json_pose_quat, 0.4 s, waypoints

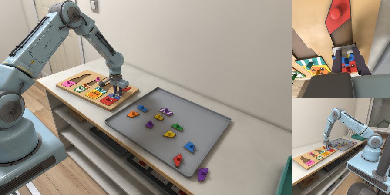R 612 104 36, 0 -1 -100, 16 -99 1, 26. Base. Camera -6 -645 637, 64 54 -55, 66 -75 4
{"arm": {"position": [0.612, 0.104, 0.036], "rotation": [0.003, 0.997, 0.081, 0.001], "gripper": 0.026}, "base": [0.000, 0.000, 0.000]}

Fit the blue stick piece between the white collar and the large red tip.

{"arm": {"position": [0.612, 0.104, 0.063], "rotation": [0.003, 0.997, 0.077, 0.001]}}
